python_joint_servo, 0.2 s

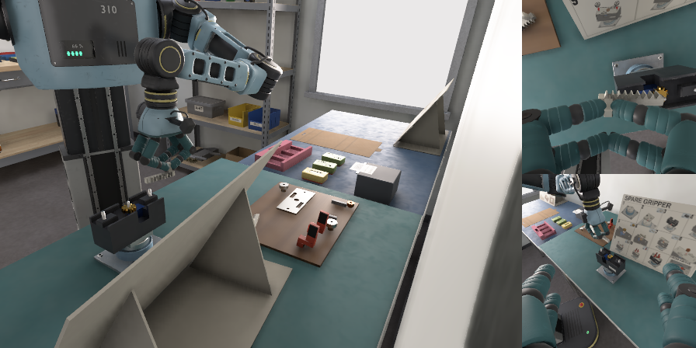R joints -32 50 59 127 -53 90 -137, 325 -302 351, 30 83 -48, 93 -37 -6, 112, tips 19 -66 131, 19 66 131, -19 66 131, -19 -66 131. L joints 60 27 -69 111 -114 101 1, 399 42 160, 2 -5 -100, 25 -97 5, 2, tips 19 9 108, 19 -10 109, -19 -6 107, -19 5 107. Torso joints 797. Base. Camera 1032 -160 460, -74 52 -42, 56 83 4
right.servo_j([-0.560, 0.878, 1.038, 2.215, -0.930, 1.572, -2.388])
right.gripper.move(0.112)
right.move_thumb(0.019, -0.066, 0.131)
right.move_index(0.019, 0.066, 0.131)
right.move_middle(-0.019, 0.066, 0.131)
right.move_ring(-0.019, -0.066, 0.131)
left.servo_j([1.045, 0.470, -1.206, 1.940, -1.986, 1.769, 0.012])
left.gripper.move(0.002)
left.move_thumb(0.019, 0.009, 0.108)
left.move_index(0.019, -0.010, 0.109)
left.move_middle(-0.019, -0.006, 0.107)
left.move_ring(-0.019, 0.005, 0.107)
torso.move(0.797)
base.move(0.000, 0.000, 0.000)

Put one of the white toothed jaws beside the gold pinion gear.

right.servo_j([-0.561, 0.875, 1.036, 2.216, -0.931, 1.571, -2.390])
left.servo_j([1.076, 0.292, -1.281, 1.808, -1.970, 1.755, 0.200])
left.gripper.move(0.000)
left.move_thumb(0.019, 0.004, 0.105)
left.move_index(0.019, -0.001, 0.103)
left.move_middle(-0.019, 0.000, 0.103)
left.move_ring(-0.019, -0.002, 0.102)
torso.move(0.798)
